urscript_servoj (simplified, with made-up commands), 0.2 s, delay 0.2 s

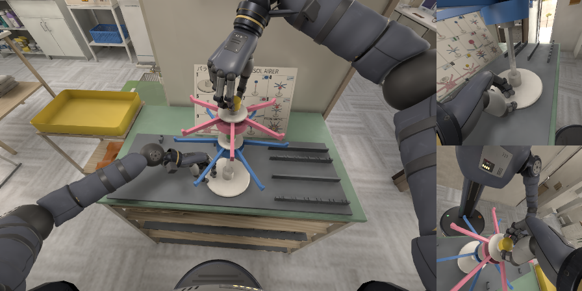R joints 98 21 -77 76 131 -101 -75, 469 -34 370, 0 0 -100, -78 62 0, 25, tips 15 23 124, 24 64 125, 7 64 125, -10 40 63, -21 39 57. L joints 36 39 -59 97 88 -42 -12, 456 32 40, -28 -44 -85, -65 74 -18, 14, tips 16 -30 124, 23 -59 125, 6 -59 124, -10 -41 61, -22 -40 55. Torso joints 723. Base. Head 0 51. Camera 125 1 629, 63 0 -78, 0 -100 0
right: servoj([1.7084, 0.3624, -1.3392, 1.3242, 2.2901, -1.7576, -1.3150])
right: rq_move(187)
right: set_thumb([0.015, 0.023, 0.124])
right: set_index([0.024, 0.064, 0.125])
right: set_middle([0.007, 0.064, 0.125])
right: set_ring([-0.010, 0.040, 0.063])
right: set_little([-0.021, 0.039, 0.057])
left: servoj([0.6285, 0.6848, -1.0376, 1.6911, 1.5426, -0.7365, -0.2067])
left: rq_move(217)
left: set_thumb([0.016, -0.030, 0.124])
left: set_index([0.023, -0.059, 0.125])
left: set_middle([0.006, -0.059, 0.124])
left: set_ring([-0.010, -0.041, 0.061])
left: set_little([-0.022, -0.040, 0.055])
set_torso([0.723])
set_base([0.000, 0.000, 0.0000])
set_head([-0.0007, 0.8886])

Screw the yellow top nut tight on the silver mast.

right: servoj([1.7570, 0.5545, -1.3991, 1.5884, 2.1894, -1.3733, -0.7850])
right: rq_move(227)
right: set_thumb([0.017, 0.045, 0.118])
right: set_index([0.022, 0.052, 0.122])
right: set_middle([0.006, 0.052, 0.121])
right: set_ring([-0.009, 0.040, 0.059])
right: set_little([-0.021, 0.039, 0.054])
left: servoj([0.6258, 0.6797, -1.0398, 1.6823, 1.5424, -0.7343, -0.2113])
left: rq_move(254)
left: set_thumb([0.016, -0.036, 0.123])
left: set_index([0.023, -0.059, 0.124])
left: set_middle([0.006, -0.058, 0.124])
left: set_little([-0.021, -0.039, 0.056])
set_base([0.000, 0.000, -0.0002])
